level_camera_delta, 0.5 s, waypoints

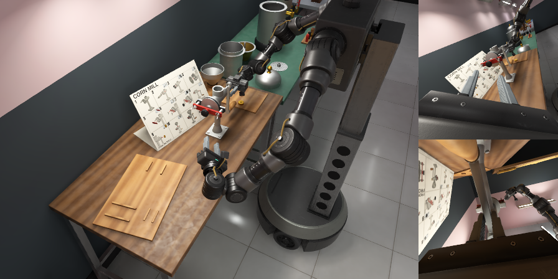R 95 988 1363, -48 0 -88, 88 0 -48, 15. L 4 890 903, -3 0 100, 73 68 2, 42. Base. Camera 1155, 0 69 72, 100 1 0

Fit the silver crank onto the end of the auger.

R493499489500500500492 L500500500 B500500500
